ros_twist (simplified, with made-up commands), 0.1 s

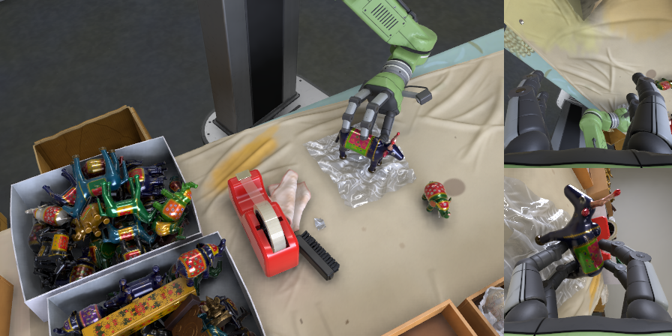R 398 -194 61, 24 -95 -22, -24 -27 93, 42, tips 17 -35 146, 18 23 146, -18 33 146, -18 -24 146. L 520 149 217, 0 0 -100, 42 -91 0, 126, tips 18 74 147, 18 -74 147, -18 -74 147, -18 74 147. Camera 681 -703 759, -45 37 -82, 69 73 -5

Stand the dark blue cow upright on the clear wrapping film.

right_twist: {linear: {x: 0.000, y: 0.000, z: 0.000}, angular: {x: 0.00, y: 0.00, z: 0.00}}
right_gripper: {position: 0.066}
right_thumb: {thumb_x: -0.002, thumb_y: -0.023, thumb_z: 0.008}
right_index: {index_x: 0.000, index_y: 0.018, index_z: -0.002}
right_middle: {middle_x: 0.000, middle_y: 0.030, middle_z: 0.010}
right_ring: {ring_x: 0.000, ring_y: -0.012, ring_z: -0.009}
left_twist: {linear: {x: 0.000, y: 0.000, z: 0.000}, angular: {x: 0.00, y: 0.00, z: 0.00}}
left_gripper: {position: 0.126}
left_thumb: {thumb_x: 0.000, thumb_y: 0.000, thumb_z: 0.000}
left_index: {index_x: 0.000, index_y: 0.000, index_z: 0.000}
left_middle: {middle_x: 0.000, middle_y: 0.000, middle_z: 0.000}
left_ring: {ring_x: 0.000, ring_y: 0.000, ring_z: 0.000}
